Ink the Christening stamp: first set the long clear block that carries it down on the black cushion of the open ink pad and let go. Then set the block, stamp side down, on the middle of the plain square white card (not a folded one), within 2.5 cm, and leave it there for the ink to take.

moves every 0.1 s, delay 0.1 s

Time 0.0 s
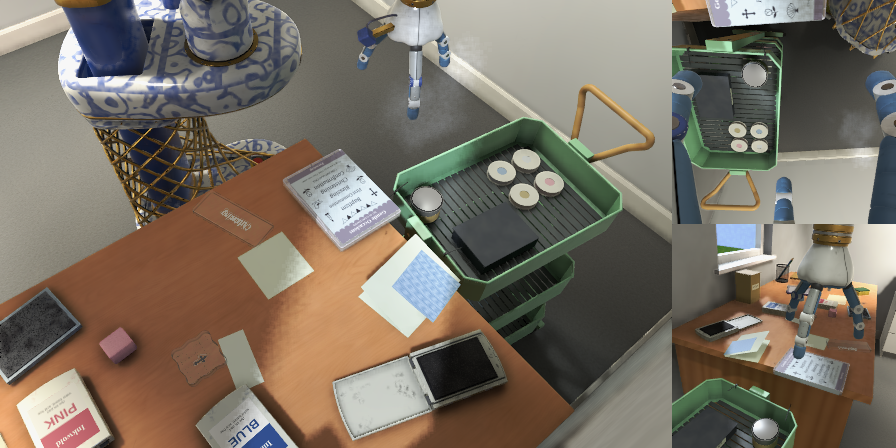C555 R530653431500600500497500600142t500418647i571541647m429541647e466569476

hold
R498500499500502501500t500506500i495497500m505497500
R495501498501506501500t500512500i490494500m510494500
R490502496502512502500t500511500i490494500m510494500
R484503494503519505500t500509499i491495499m509495499
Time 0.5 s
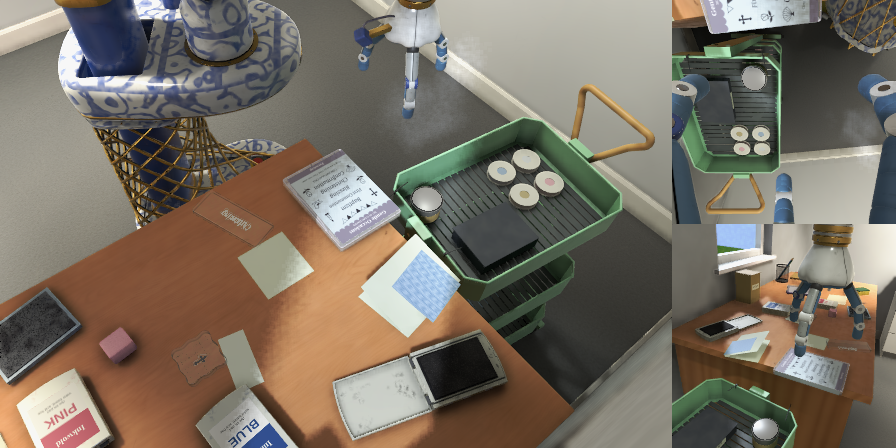C555 R528653431499600501503499600130t500427647i563537647m437537647e466569476

R478505491505526506500t500506500i491495500m509495500
R472506487507533507500t500505500i490495500m510495500
R468507485509537507500t500506500i490494500m510494500
R468508484511538506500t500507500i491495500m509495500
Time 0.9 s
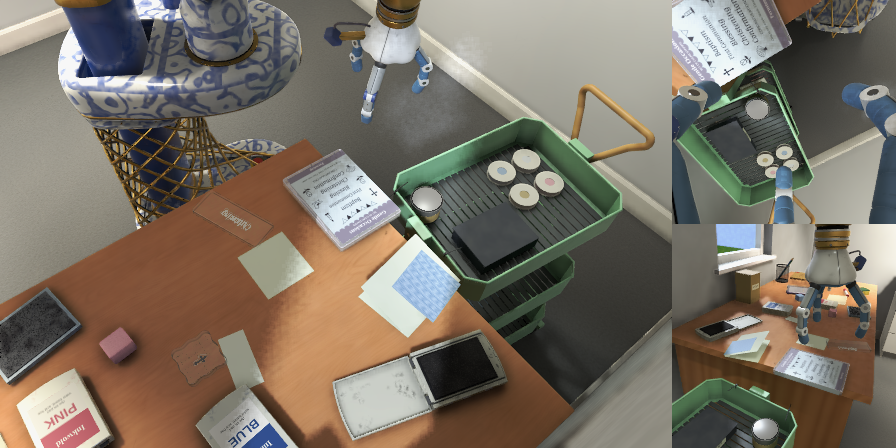C555 R517655427492599512546493589108t500435647i552531647m448531647e466570473

R467509483512539504500t500508500i496498500m504498500
R467510482512539502500t500508500i497498500m503498500
R466510481511539501500t500499500
R465510480511539499500t500500501i493495499m507495499
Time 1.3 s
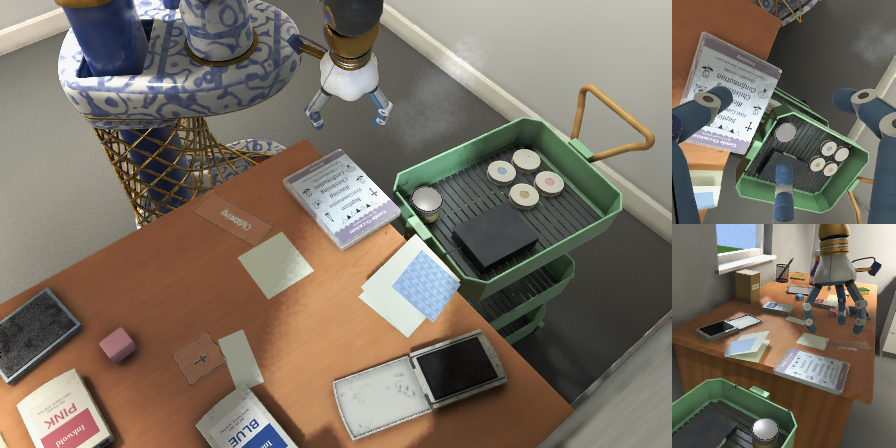C555 R503659420502595532588483544092t500444647i546527647m454527647e464572466

R465511479511539497500t500499500i499499500m501499500
R464512479511540496500t500506500
R464513480510539494500t500505499i498499500m502499500
R463514480509539492500i501501500m499501500
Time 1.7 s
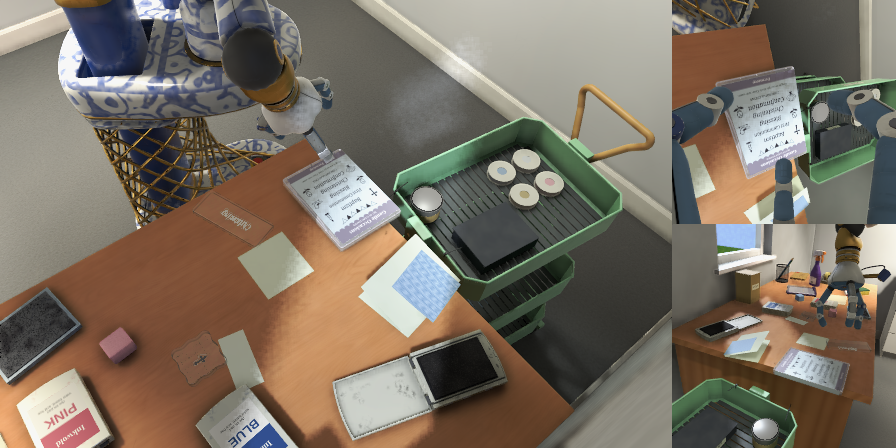C555 R488664411529588539595476482088t500445647i544525647m456525647e457574459

R463515480507540491500i501501500m499501500
R463516481505539490500
R462519483504539489500
R463521484503539489500
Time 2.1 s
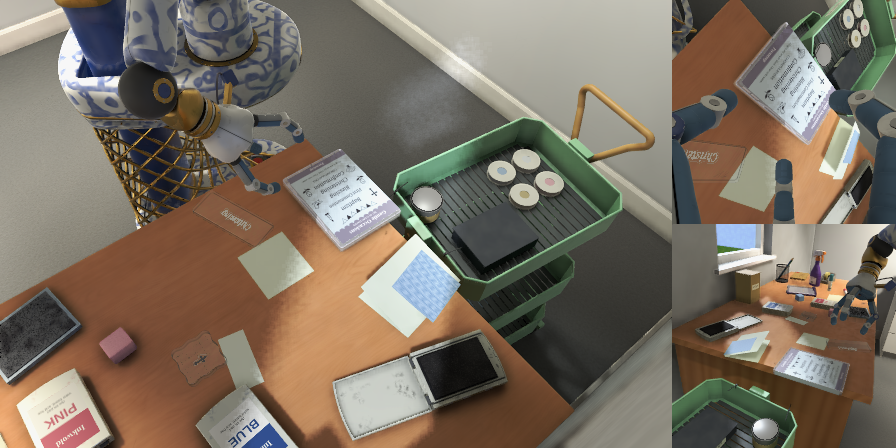C555 R472671402561577519563468429087t500448646i544526647m456526647e446575455

R466524485501539489500
R469526487499538489500
R476526491497534491500
R485525495497528493500
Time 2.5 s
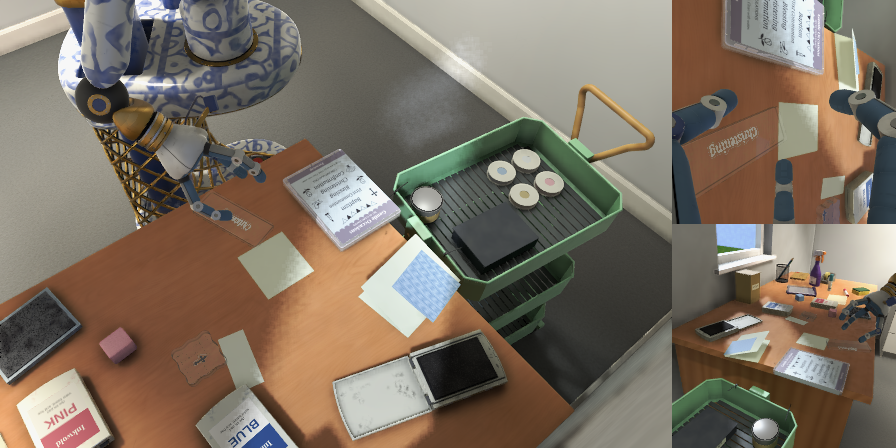C555 R458682395573565479507462408088t500447646i545526647m455526647e436577452

R492520498497521495500
R496513499498513497500
R499507500499507499500
hold
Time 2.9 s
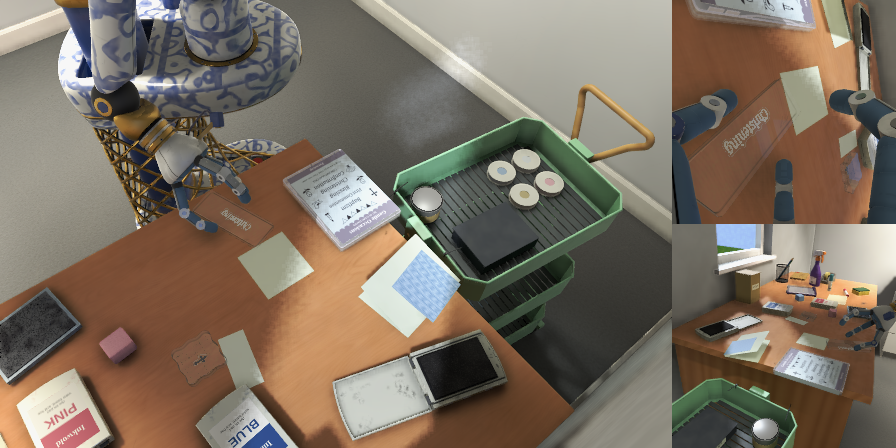C555 R454690393569559457479460411088t500447646i545526647m455526647e432579448

hold
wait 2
R500500500t500504500i497498500m503498500
R500502500t500505500i496497500m504498500
R500504499t500505500m504498500
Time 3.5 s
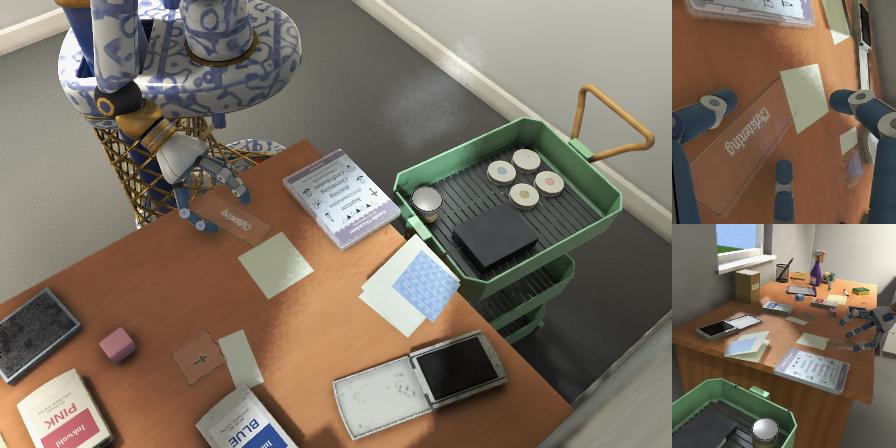C555 R454690393568559456478460411087t500448646i544526647m456526647e432580448

R500505498500501500500t500501500i499499500m501499500
R500505498t500505500i494497499m506496499
R500505498t500502500i498499500m502499500
R500505499t500504500i494497500m505497500
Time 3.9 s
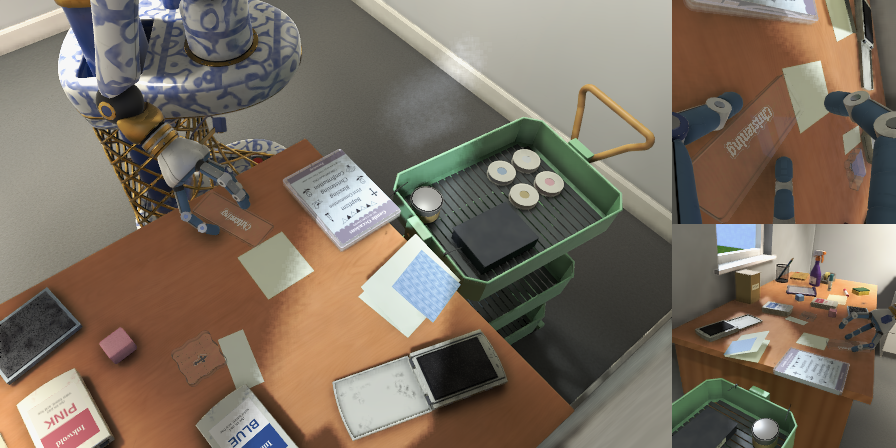C555 R454692392568559456477460411078t500453646i541523647m459523647e432581446

R501505500500501500500t500500501i501501500m499501500
R501505500t500499500i501501500
R500504500t500499500m498501500
R500503500
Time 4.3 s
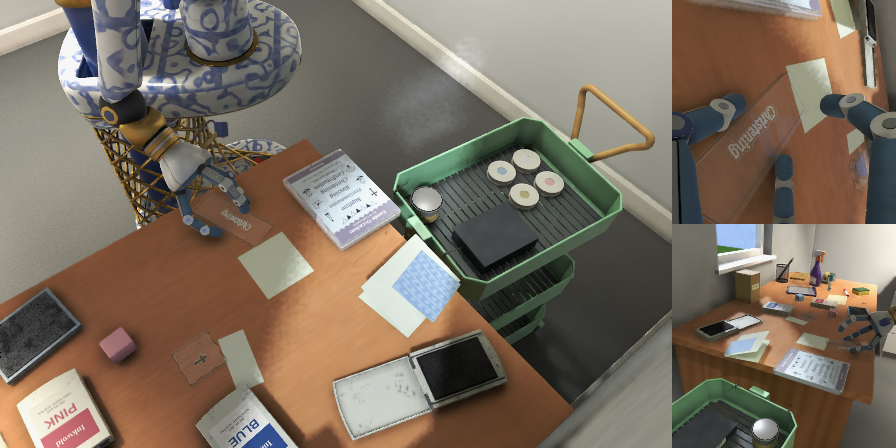C555 R454694392567559455477460412073t500455647i538522646m462522646e431583445

R500503500
R500500500
hold
hold
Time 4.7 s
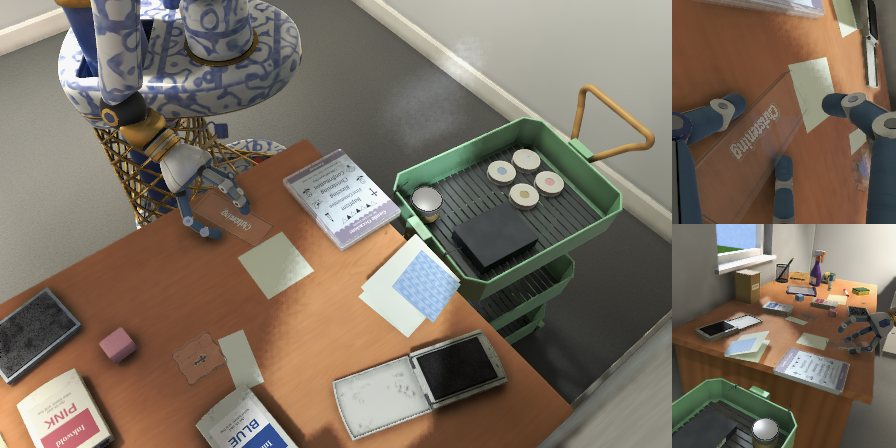C555 R454695392567559455477460412074t500455646i539523646m461523646e431583444

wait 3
Rt500502500i498499500m502499500
R499501501t500508500i493496500m507496500
Rt500501500i499499500m501499500
Rt500505499i494496499m506497499
Rt500508498i489494497m511494497
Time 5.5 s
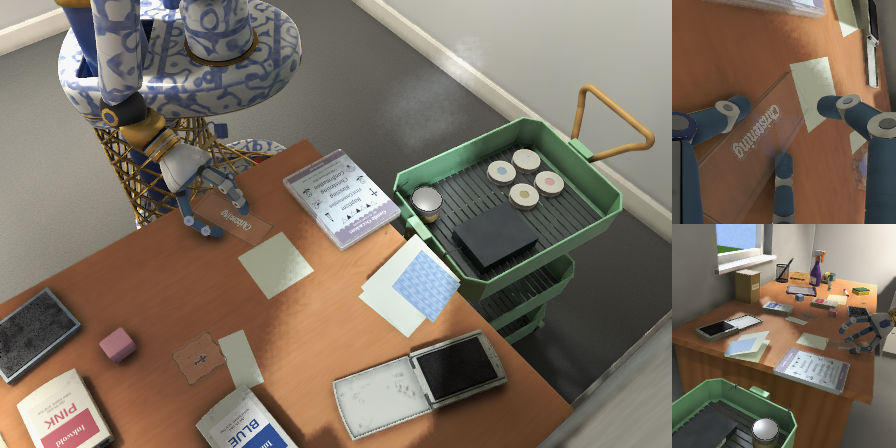C555 R454695392567559455477460412066t500459647i535520646m464521646e431583444

Rt500514497i483490496m517490496
hold
Rt500514497i491495497m514488496
Rt500514497i495497499m511486496
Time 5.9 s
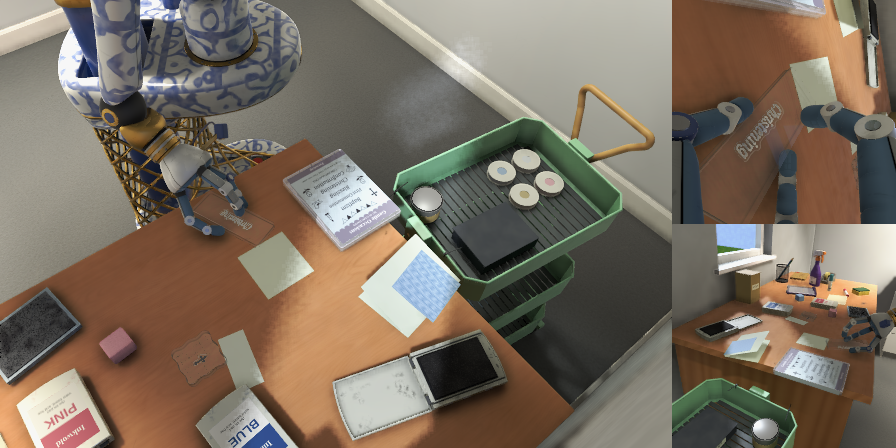C555 R454695392567559455477459412049t500462646i520512643m471522646e431583444

R500495500m510485496
R500490500i499500500m510484496
R501481499
R505473496
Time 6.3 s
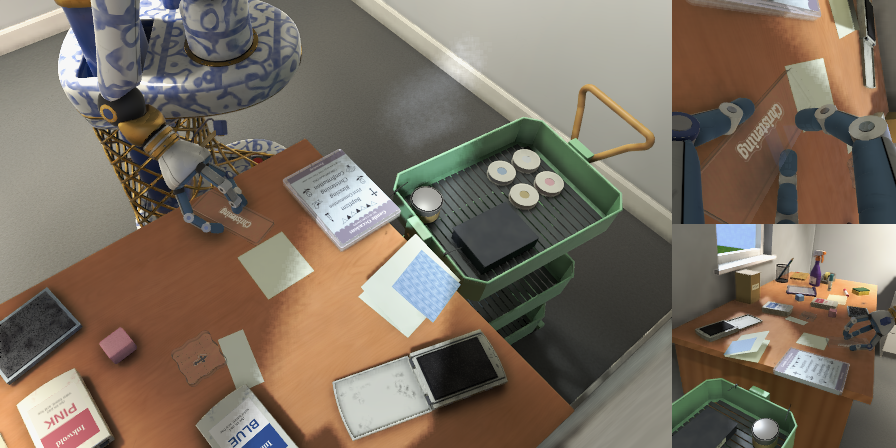C555 R454692392567559455477460412047t500463646i517510642m470522646e431582445

R515470489
R525472480500501500500m511483495
R534480474
R539489471500502500500
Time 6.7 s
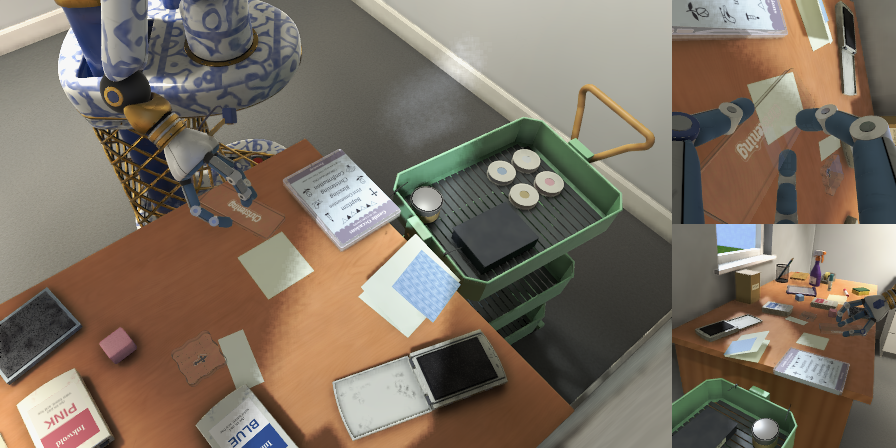C555 R462680386567559455476460412047t500463646i517510642m470522646e436575454

R541496470
R541499470499502499500
R540500469499502499500m510483495
R541501470500502500500
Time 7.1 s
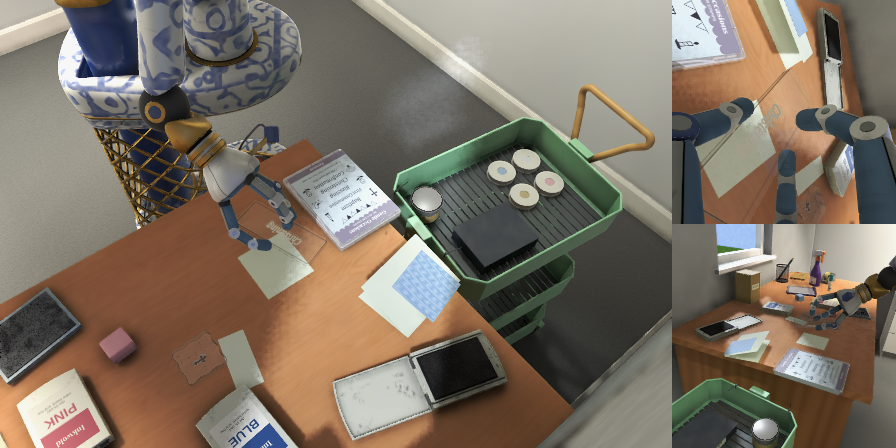C555 R480678372566559454474460412047t500462646i517510642m469521646e444577451

R541500470500503500500
R541500469
R540500469499502500500
R541500470499502500500e515517486
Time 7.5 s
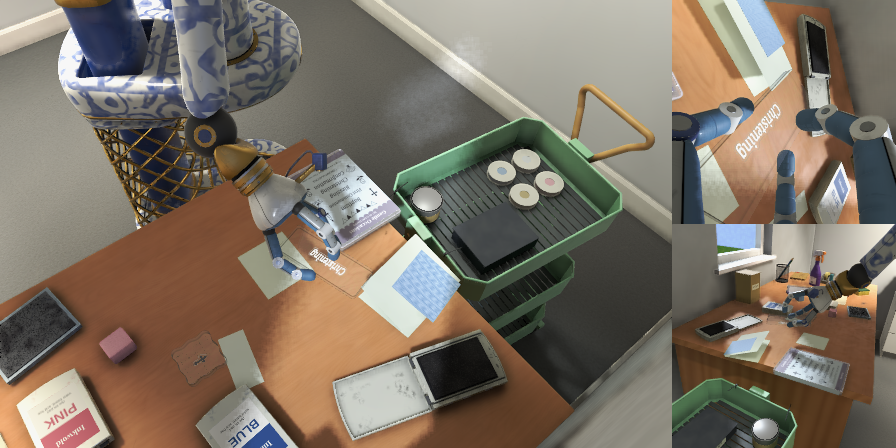C555 R498679358565559452472460413048t500462646i517510642m468521646e452583445

R541500470499503500500
R539501469
R540501469500502500500
R540500469500502500500
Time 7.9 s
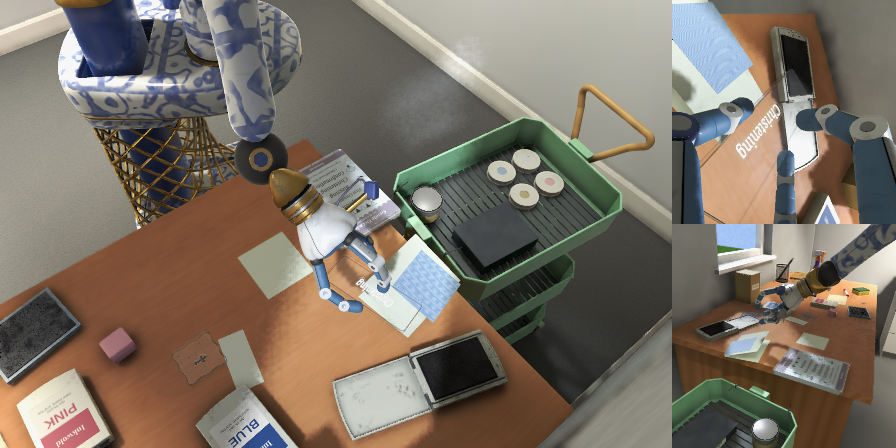C555 R516679344563559450470460414048t500462646i517510642m468520646e459591439

R540500469499503500500
R540501469m511483495
R538505469499502500500
R536509470499502500500
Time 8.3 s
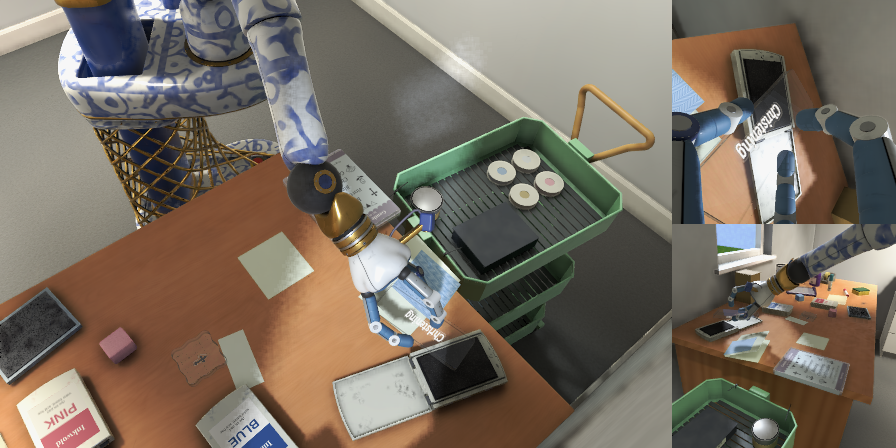C555 R533679330562559449467460414048t500462646i517510642m468520646e471605433

R529514477499502499500
R520518485
R510516491
R504512496
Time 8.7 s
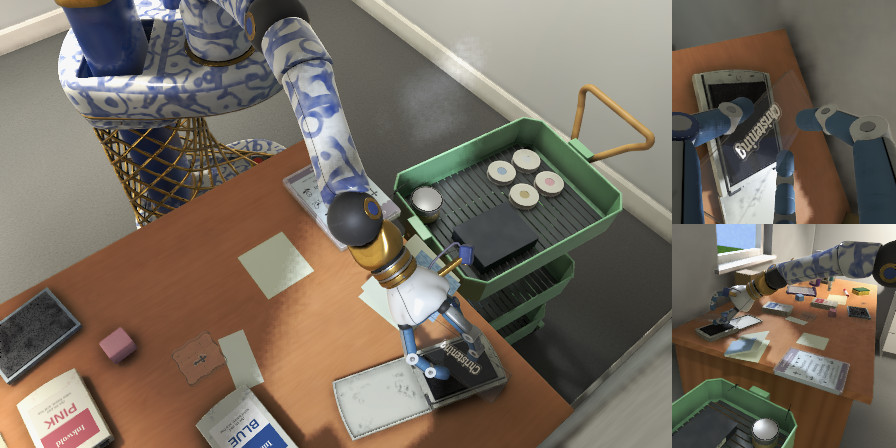C555 R545685322561559447466460415048t500462646i517510642m468520646e479626429

R500506499
hold
hold
hold
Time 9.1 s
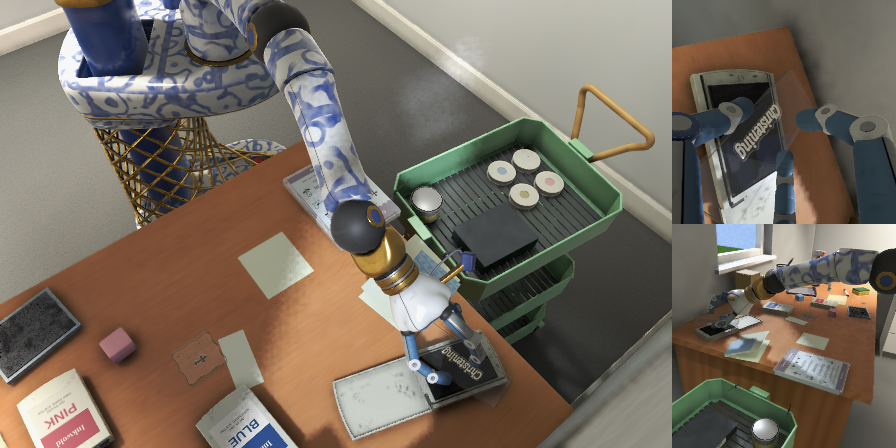C555 R545687321561559447465460415048t500462646i517510642m468520646e479630428

R500501500m511483495
R500503500
R500505500
R499505500
R499504500
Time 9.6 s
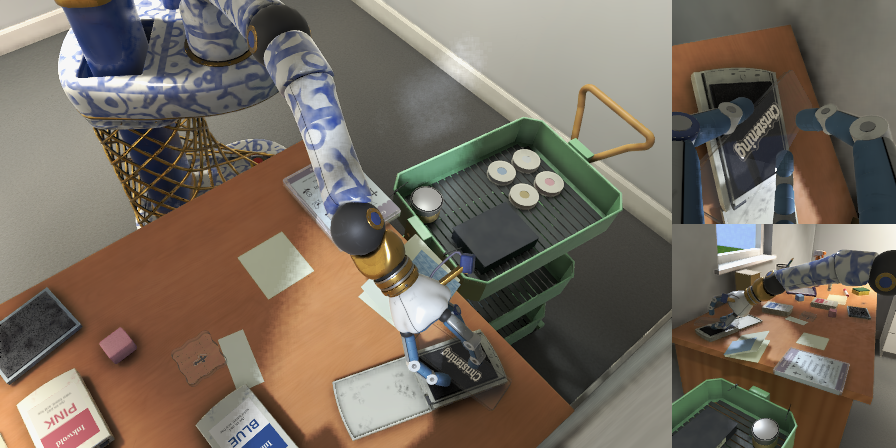C555 R545689321561559447465460415048t500462646i517510642m467520647e479631428

R500503500
R500503500
R500503500
R500499500
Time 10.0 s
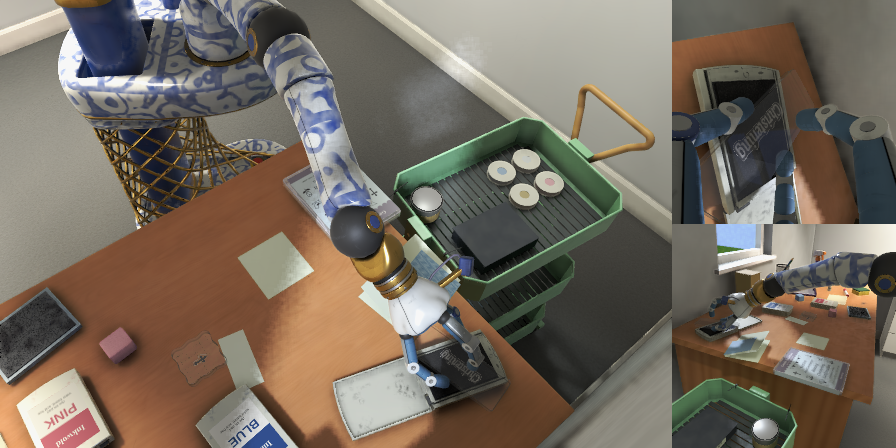C555 R545690321561558447465459415048t500462646i517510642m467520647e479631427

hold
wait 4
R500499500t500507498m507492498
R500498500t500501500m501499500
R500497500t500499500i501500500m499500500
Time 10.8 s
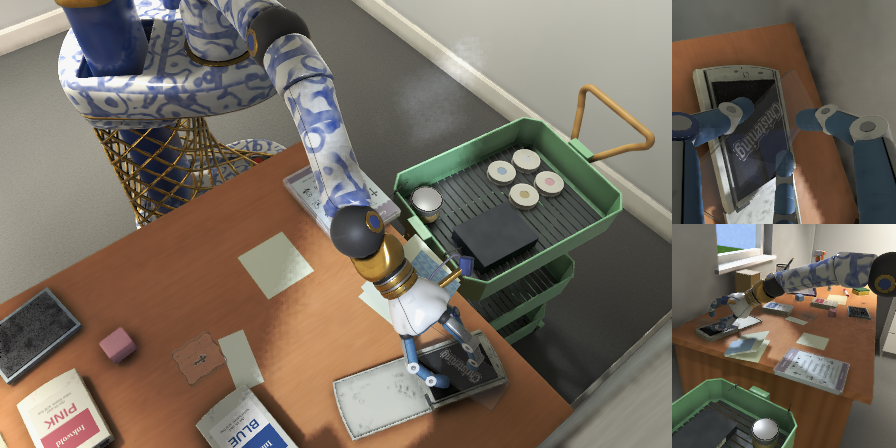C555 R545690321561559447465460415048t500462646i517510642m467520647e479631427

R500497501t500499500i502501500m499500500
Rt500498500m499500500
R500498500t500498500i503502501m498501500
Rt500492500i513507503m493504500
